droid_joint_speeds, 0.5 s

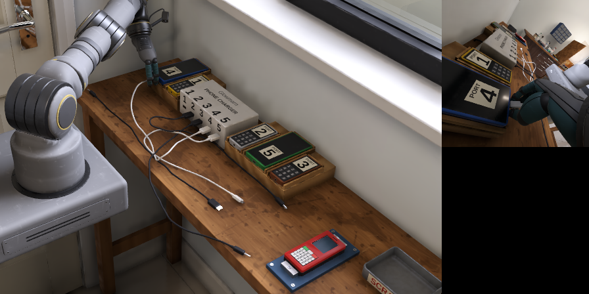R joints -34 81 39 28 125 -113 -16, 458 279 841, 7 -6 -100, -38 -92 3, 5, tips 8 34 102, 19 52 105, 3 52 105. Torso joints 530. Base. Camera -267 -941 1689, 50 63 -60, 81 -59 5

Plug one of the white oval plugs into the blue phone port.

[0.16, -0.22, 0.05, 0.52, -0.03, 0.19, -0.09, 0.68, 0.007, -0.009, 0.002, -0.002, 0.003, 0.001, 0.001, 0.006, 0.000, 0.000, 0.000, 0.000, 0.000]
